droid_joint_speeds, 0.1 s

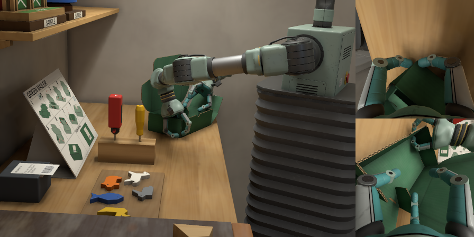R joints 61 46 -74 81 -70 59 147, 554 -133 953, 13 83 -54, 85 19 50, 70, tips 0 -42 144, 36 21 145, -40 22 145. L joints 77 10 -100 56 -109 107 68, 497 64 869, -40 -3 -92, 50 83 -24, 11, tips 0 17 132, 11 -7 132, -10 -4 131. Torso joints 427. Base. Camera -311 1636 1438, 45 -85 -27, -88 -48 5

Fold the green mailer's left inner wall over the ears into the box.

[0.00, 0.00, 0.00, 0.00, 0.00, 0.00, 0.00, 0.46, 0.000, 0.000, 0.000, 0.000, 0.000, 0.000, 0.000, 0.000, 0.000, 0.00, -0.14, -0.11, -0.29, 0.02, 0.14, -0.27, 1.00, 0.000, 0.000, 0.000, 0.000, 0.000, 0.000, 0.000, 0.000, 0.000, -0.001, -0.004, 0.000, 0.00]
